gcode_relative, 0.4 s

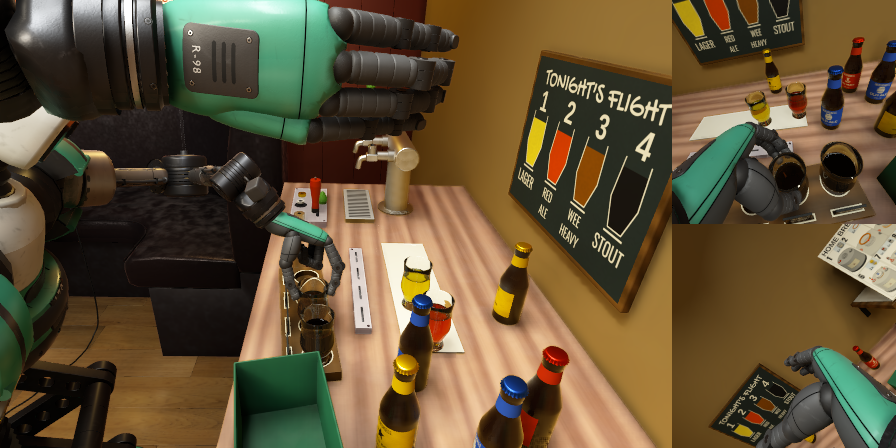R 497 -276 488, 79 61 -4, 61 -79 -6, 96, tips 15 -12 123, 21 106 124, 4 106 125, -13 107 122, -28 104 102. L 533 -28 92, -1 -42 -91, -100 1 0, 42, tips 14 -16 124, 24 -73 125, 6 -73 125, -10 -43 56, -22 -41 51. Base. Camera 375 -580 509, 29 84 -46, 95 -32 3

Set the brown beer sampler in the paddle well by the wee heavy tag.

T2 G91 G1 X0.3 Y0.1 Z-0.1 A0.0 B-0.1 C0.5 S44.0
T2 M100 (thumb) -1.3 20.0 3.8
T2 M100 (index) 1.5 -11.6 2.1
T2 M100 (middle) -0.3 -9.7 2.5
